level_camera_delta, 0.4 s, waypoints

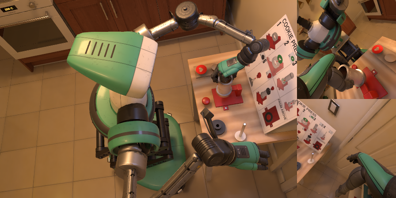R 127 845 201, 0 100 0, 100 0 10, 96, tips 15 -12 123, 21 106 124, 4 106 125, -13 107 122, -28 104 102. L 143 1064 598, -5 99 -15, 100 5 2, 46, tips 16 -15 124, 24 -73 125, 6 -79 125, -10 -42 59, -22 -41 53. Base. Camera 1224, -16 88 44, 98 18 0

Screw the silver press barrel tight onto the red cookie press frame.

R500499500500500500500 L504499499501546501485t499495500i500502500m500505500r500499499l500499500 B500500500
